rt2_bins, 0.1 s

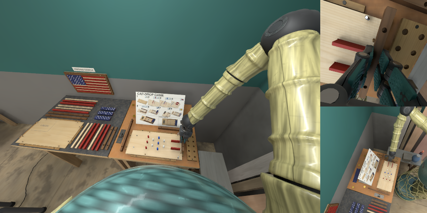R 535 -95 933, 0 0 -100, 5 -100 0, 13. Base. Camera 129 14 1685, 69 11 -72, 16 -99 0

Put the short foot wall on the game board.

0 122 129 128 128 128 128 254 128 128 128
